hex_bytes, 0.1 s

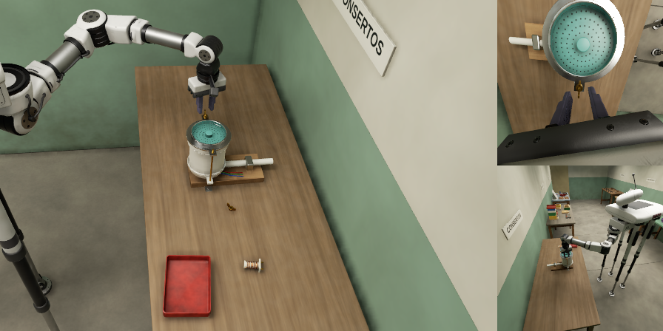R -21 964 1136, 0 100 1, -87 1 -50, 31. Base. Camera 1200, 9 73 68, 99 -13 0

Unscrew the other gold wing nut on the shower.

8077FB85D7EF7F5801B81800800800
